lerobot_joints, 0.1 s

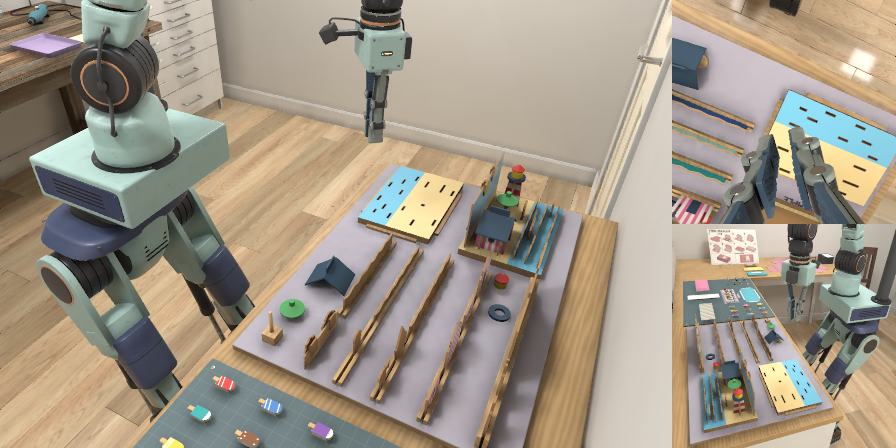R joints -26 14 7 113 -2 54 -5, 381 227 231, -1 0 -100, -63 78 1, 14. Torso joints 374. Base. Camera 718 -564 662, -37 71 -60, 88 47 1
{"j1.pos": -26.4, "j2.pos": 13.5, "j3.pos": 7.1, "j4.pos": 112.9, "j5.pos": -1.6, "j6.pos": 53.9, "j7.pos": -4.7, "grip.pos": 10, "t1.pos": 373.8, "forward.pos": 0.0, "left.pos": 0.0, "turn_left.pos": 0.0}

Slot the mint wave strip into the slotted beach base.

{"j1.pos": -22.2, "j2.pos": 16.6, "j3.pos": 7.1, "j4.pos": 113.9, "j5.pos": -2.9, "j6.pos": 49.4, "j7.pos": -17.9, "grip.pos": 10, "t1.pos": 373.8, "forward.pos": -0.1, "left.pos": -0.1, "turn_left.pos": 0.0}
